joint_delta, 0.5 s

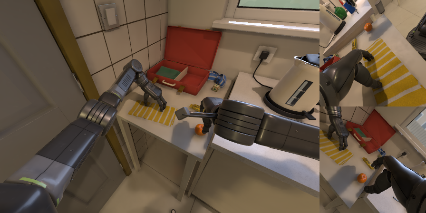R joints 83 30 -72 129 37 -103 80, 455 -58 982, 24 1 -97, 97 5 24, 70, tips 15 5 125, 23 89 126, 6 89 125, -10 40 66, -21 39 60. L joints 76 11 -26 28 67 -101 -94, 615 176 855, -1 -2 -100, 19 98 -2, 83, tips 15 2 125, 24 -95 126, 7 -95 125, -10 -40 66, -21 -39 60. Torso joints 243. Base. Head 13 38. Camera 120 20 1336, 71 18 -68, 23 -97 -2

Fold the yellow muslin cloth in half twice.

R500500500501500499500501t500500500i500500500m500500500r499500500l500500500 L493508506533505485520492t500494500i500504500m499505500r500500501l501500499 E500501
